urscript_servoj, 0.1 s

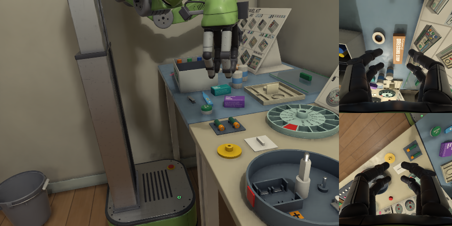R joints 68 -28 90 52 119 150 -7, 227 -551 997, 0 0 -100, 54 84 0, 24, tips 18 -20 147, 18 20 147, -18 20 147, -18 -19 146. L joints -8 -5 43 77 70 -145 -106, 496 91 924, 2 -20 -98, 100 7 0, 55, tips 19 36 147, 18 -36 147, -18 -35 146, -18 36 147. Torso joints 772. Base. Camera 41 -1068 1147, 10 91 -41, 98 -16 -11
servoj([1.1933, -0.4927, 1.5645, 0.9077, 2.0761, 2.6112, -0.1166]) # right
rq_move(206) # right
set_thumb([0.018, -0.020, 0.147]) # right
set_index([0.018, 0.020, 0.147]) # right
set_middle([-0.018, 0.020, 0.147]) # right
set_ring([-0.018, -0.019, 0.146]) # right
servoj([-0.1324, -0.0854, 0.7425, 1.3402, 1.2191, -2.5229, -1.8503]) # left
rq_move(143) # left
set_thumb([0.019, 0.036, 0.147]) # left
set_index([0.018, -0.036, 0.147]) # left
set_middle([-0.018, -0.035, 0.146]) # left
set_ring([-0.018, 0.036, 0.147]) # left
set_torso([0.772])
set_base([0.000, 0.000, 0.0000])

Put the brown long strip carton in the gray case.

servoj([1.2029, -0.5010, 1.5703, 0.9119, 2.0794, 2.6117, -0.1254]) # right
rq_move(205) # right
set_thumb([0.018, -0.021, 0.146]) # right
set_ring([-0.018, -0.020, 0.146]) # right
servoj([-0.1334, -0.1003, 0.7521, 1.3516, 1.2234, -2.5287, -1.8445]) # left
set_middle([-0.018, -0.036, 0.146]) # left
set_base([0.016, 0.000, 0.0000])
